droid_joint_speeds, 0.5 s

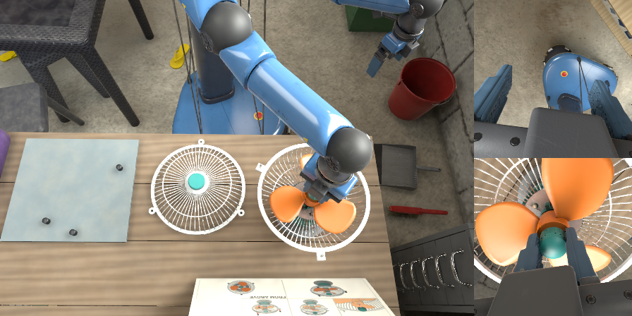R joints -18 53 44 0 -97 78, 680 -20 178, 0 0 -100, -87 -50 0, 31. L joints 25 0 115 0 -114 -12, 388 360 102, 0 0 -100, 23 -97 0, 94. Torso joints 778. Base. Camera 826 -278 918, -35 15 -92, 36 93 2

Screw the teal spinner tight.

[0.00, -0.01, 0.02, 0.01, -0.01, 2.25, 1.00, 0.00, 0.00, 0.00, 0.00, 0.00, 0.00, 0.00, 0.000, 0.000, 0.000, 0.000]
